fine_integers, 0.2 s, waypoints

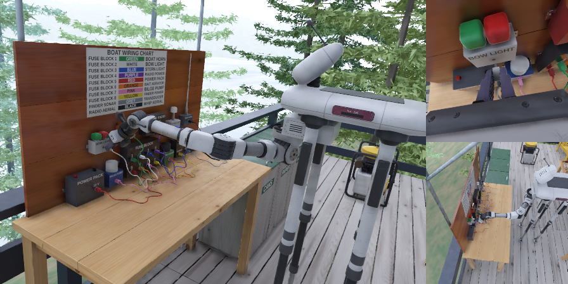R 905 399 235, 70 -2 -71, -2 -100 0, 13. Base. Camera -112 1384 732, 44 -85 -30, -87 -49 11
90502,39918,23497,28939,-282,11924,1283,0,0,0

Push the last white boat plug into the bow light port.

91486,40097,23398,29020,-233,11922,0,17,3,-1
